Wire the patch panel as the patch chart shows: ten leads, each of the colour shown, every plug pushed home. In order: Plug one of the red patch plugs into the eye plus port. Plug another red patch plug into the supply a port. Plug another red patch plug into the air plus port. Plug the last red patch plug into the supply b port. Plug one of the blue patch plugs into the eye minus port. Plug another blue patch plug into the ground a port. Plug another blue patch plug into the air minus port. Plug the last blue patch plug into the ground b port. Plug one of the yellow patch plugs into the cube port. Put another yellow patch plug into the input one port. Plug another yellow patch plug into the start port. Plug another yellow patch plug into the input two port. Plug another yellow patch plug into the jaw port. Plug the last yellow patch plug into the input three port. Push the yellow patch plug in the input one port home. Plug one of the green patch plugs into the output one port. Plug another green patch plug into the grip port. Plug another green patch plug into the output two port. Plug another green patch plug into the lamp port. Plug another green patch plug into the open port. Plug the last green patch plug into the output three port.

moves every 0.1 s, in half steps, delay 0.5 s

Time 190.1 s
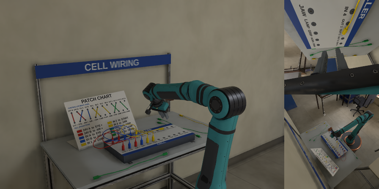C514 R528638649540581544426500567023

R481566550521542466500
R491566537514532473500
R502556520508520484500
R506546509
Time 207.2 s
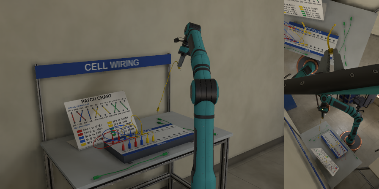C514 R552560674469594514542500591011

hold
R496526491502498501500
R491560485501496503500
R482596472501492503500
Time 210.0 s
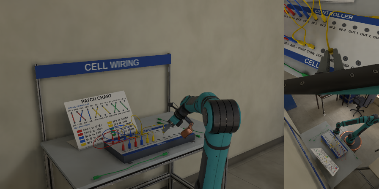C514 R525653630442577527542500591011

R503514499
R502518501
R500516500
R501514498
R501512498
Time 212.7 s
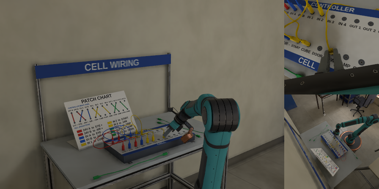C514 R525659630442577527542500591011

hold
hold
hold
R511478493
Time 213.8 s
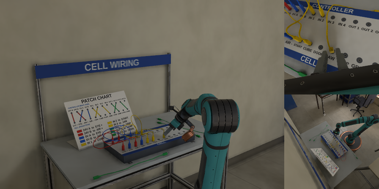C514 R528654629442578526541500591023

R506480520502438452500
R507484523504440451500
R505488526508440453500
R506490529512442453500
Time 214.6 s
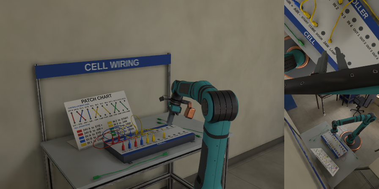C514 R532642633480598499479497598023

R497486543531442461500
R494484544533442462500
R492484547535444465500
R488484549538446469500
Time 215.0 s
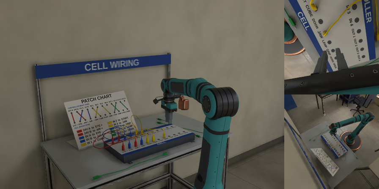C514 R533641639505600507447497585023

R487484548536452475500
R487484544530462481500
R490490527521476489500
R496494514
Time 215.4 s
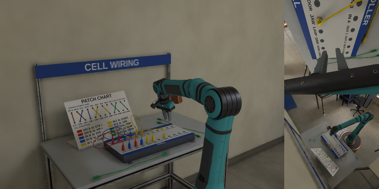C514 R532639647521593530421499561023

hold
hold
hold
hold
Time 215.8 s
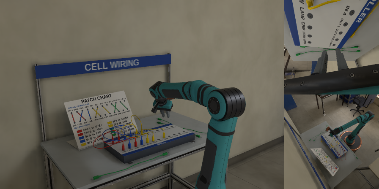C514 R529637655523583551409501541023

hold
R498478503490502505500
R496454510478504510500
R493432515464504516500
R492422516458502519500
R492422516461498518500
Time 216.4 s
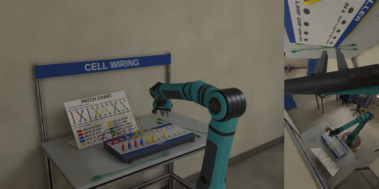C514 R529637655522582553408500539023

R493430515467496515500
R495452509480496509500
R498474503490498505500
hold
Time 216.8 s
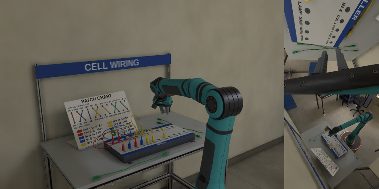C514 R529629657518589541409500541023

R501496498
hold
hold
R494522513505510496500
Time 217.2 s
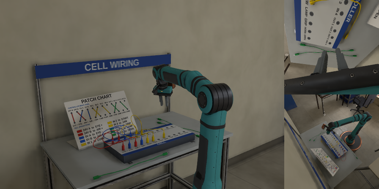C514 R527619660510596524408500539023

R487548529511522493500
R479578550519534488500
R473596563524540484500
R469606573527542479500
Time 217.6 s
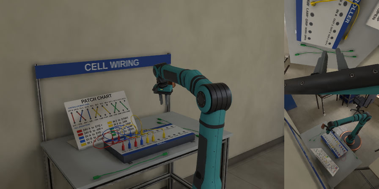C514 R527619660510597524408500539023

R467608576530540478500
R464604581532536475500
R464602581532532475500
R464602581530530474500
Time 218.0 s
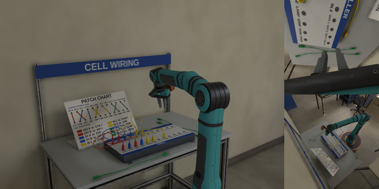C514 R524632668522593530417501556023

R470602571526528476500
R486598545520526479500
R502590520512522484500
R512572503505514489500
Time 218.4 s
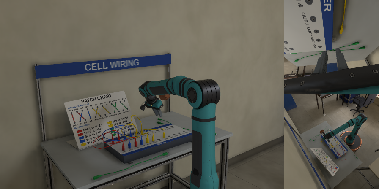C514 R518650682542582539432500573023

R512554500
R507532500
hold
hold
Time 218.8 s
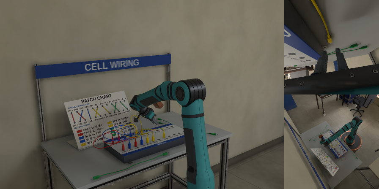C514 R515665690556573540442499581023

hold
R501498498502500501477
hold
hold
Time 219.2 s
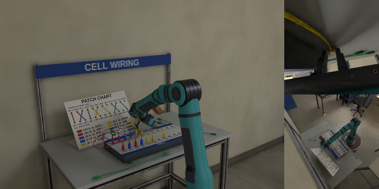C514 R517672690559571539444500583023

hold
hold
hold
R500478496496504502500
R498454492492508509500
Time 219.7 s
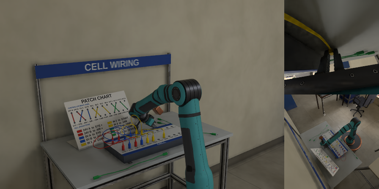C514 R517672690559571540444500583011

R493422484485512521500
R489400477477512533500
R483380466471510548500
R475366457464506558500
R470358449460498565500
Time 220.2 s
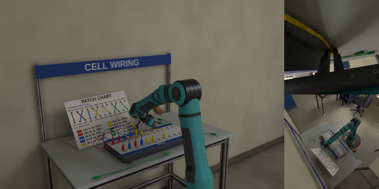C514 R517670690558572537446500584011

R465358446461490567500
R463362442460482569500
R462368436461476567500
R454382422458468564500
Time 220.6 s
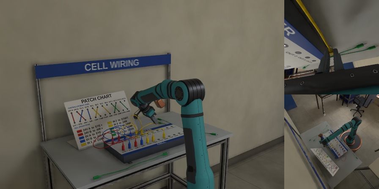C514 R514652685541589522451501587011

R445404405459460559500
R438440391456454553500
R437478384455452547500
R451530397452450541500
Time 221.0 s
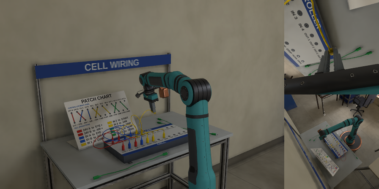C514 R509632677508600503445501584011

R470578418451450533500
R495616455457454525500
R513634482464458516500
R521632496473464509500
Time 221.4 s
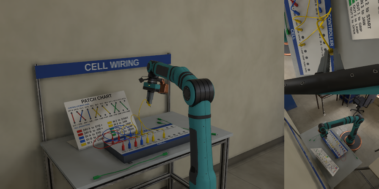C514 R500617662478595478428499569011

R521618501480468506500
R517592499485474505500
R513568498491480504500
R507540497
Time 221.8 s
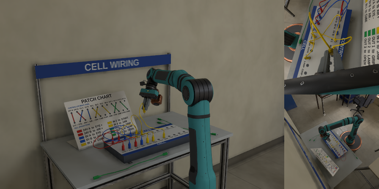C514 R496633650473579445410500544011

R502518497497494501500
hold
hold
hold
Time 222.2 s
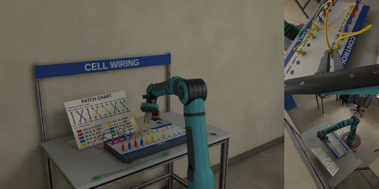C514 R499649650480572433404500530011

hold
hold
R499506497
R499514497
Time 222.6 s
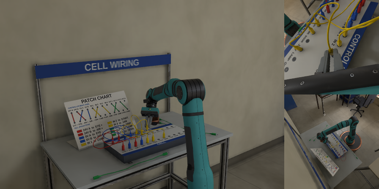C514 R499653650482570431403500526011

R499518497
R499516497
R499514497
R499514497
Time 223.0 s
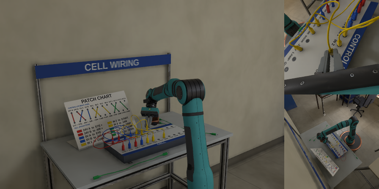C514 R499653650482570431403500526011

hold
hold
hold
hold
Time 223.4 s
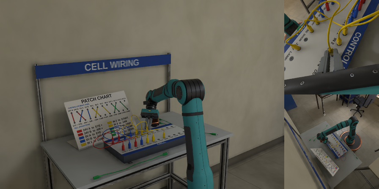C514 R499657650482570431403500526011

R501506498506500499500
R501512498511500497500
R501518498
R500520500
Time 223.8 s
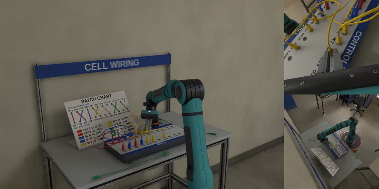C514 R499658650482570431403500526011

R500516500
R500514500
hold
hold
hold
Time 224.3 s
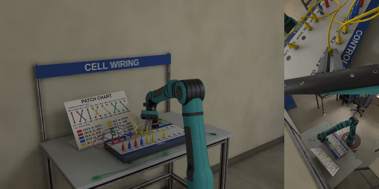C514 R499659650483573434403500525011

R499504497
R499496497
R499494497
hold
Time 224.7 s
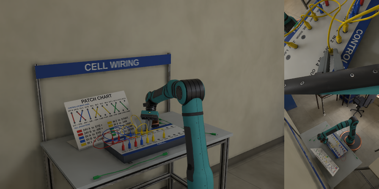C514 R499659650483573434403500525011

hold
R499496497500500500515
R499498497500500500512
hold
hold
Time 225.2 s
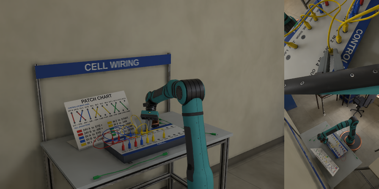C514 R499659650483573434403500526011

hold
hold
hold
R503478511
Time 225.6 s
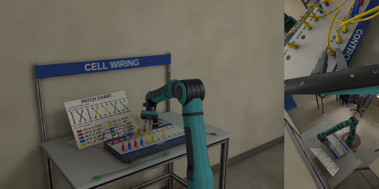C514 R499659650483573434403500526023

R507452523500502500500
R512420533504514500500
R517396534508528498500
R514384520516548493500
R507386504521562489500
R494402482523570486500
R486420466522574483500
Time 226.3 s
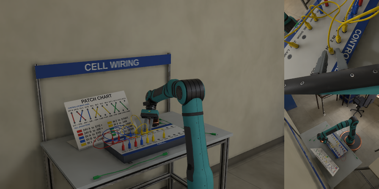C514 R500655652482573435404500527023

R481434455520574479500
R480440448518574478500
R485444448515564483500
R489450453513552487500
